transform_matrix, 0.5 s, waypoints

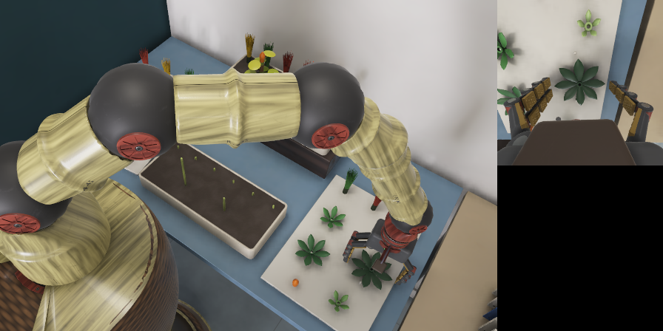R 484 -474 32, -1 0 -100, 9 -100 0, 120. Base. Camera -54 -436 1053, 48 32 -82, 58 -81 3
matrix: 0.996 0.086 -0.010 0.484 0.086 -0.996 -0.005 -0.474 -0.010 0.004 -1.000 0.032; gripper: 0.120
base: 0.000 0.000 0.000

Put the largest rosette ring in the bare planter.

matrix: 0.997 0.075 -0.005 0.484 0.075 -0.997 0.002 -0.474 -0.005 -0.002 -1.000 0.028; gripper: 0.100
base: 0.000 0.001 -0.001
